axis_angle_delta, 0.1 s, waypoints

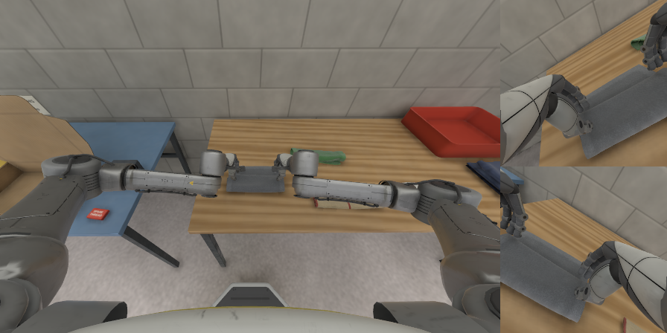R 593 -121 67, 3 14 -99, 100 2 3, 26, tips 15 30 134, 25 72 135, 6 72 135, -12 73 131. L 596 67 65, 3 -14 -99, -100 4 -3, 26, tips 15 -30 134, 25 -72 136, 6 -72 136, -11 -72 131. Base. Head 0 49. Camera 134 0 643, 66 0 -75, 0 -100 0

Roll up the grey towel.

right position: -1.1 0.0 -0.3; rotation: 0.06 -0.99 -0.13 10.0; thumb: 0.0 0.0 0.0; middle: 0.0 -0.1 0.0; ring: 0.0 0.0 0.1
left position: -1.1 -0.1 -0.4; rotation: -0.04 -0.99 0.16 10.1; gripper: 2.6; thumb: 0.0 0.0 0.1; index: 0.0 0.0 -0.1; middle: 0.0 0.0 -0.1; ring: 0.0 0.0 0.0
base: 0.0 0.0 0.0
head: -0.9 -0.3
